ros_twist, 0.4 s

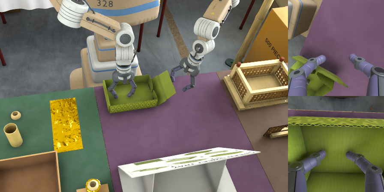R 451 -43 18, 16 0 -99, 1 100 0, 41, tips 0 -29 147, 0 28 147. L 460 207 58, 0 -24 -97, 80 58 -15, 48, tips 0 35 146, 0 -29 147. Base. Camera 1236 -271 1123, -55 23 -80, 25 96 11

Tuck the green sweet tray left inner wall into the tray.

right_twist: {linear: {x: 0.000, y: -0.002, z: 0.000}, angular: {x: 0.00, y: 0.00, z: 0.00}}
right_gripper: {position: 0.043}
right_thumb: {thumb_x: 0.000, thumb_y: 0.000, thumb_z: 0.000}
right_index: {index_x: 0.000, index_y: 0.000, index_z: 0.000}
left_twist: {linear: {x: -0.006, y: -0.122, z: 0.062}, angular: {x: 0.13, y: 0.14, z: 0.68}}
left_gripper: {position: 0.044}
left_thumb: {thumb_x: 0.000, thumb_y: -0.016, thumb_z: -0.001}
left_index: {index_x: 0.000, index_y: 0.001, index_z: 0.000}
cmd_vel: {linear: {x: 0.000, y: 0.000}, angular: {z: 0.000}}
